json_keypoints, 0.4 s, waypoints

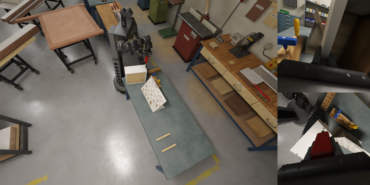R 423 -276 458, 0 0 -100, 99 -13 0, 42. L 415 -256 139, 39 -92 0, -92 -39 0, 16. Base. Camera 537 -1391 1575, -8 47 -88, 97 23 4
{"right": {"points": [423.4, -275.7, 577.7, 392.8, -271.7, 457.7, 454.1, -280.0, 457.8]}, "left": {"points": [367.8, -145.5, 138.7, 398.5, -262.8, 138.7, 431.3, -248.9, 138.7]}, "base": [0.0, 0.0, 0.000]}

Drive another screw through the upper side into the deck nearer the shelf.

{"right": {"points": [423.4, -276.6, 571.4, 396.9, -272.1, 451.5, 448.5, -280.1, 451.2]}, "left": {"points": [367.5, -145.3, 138.5, 405.5, -259.5, 138.6, 423.9, -251.6, 138.6]}, "base": [0.2, 0.0, 0.000]}
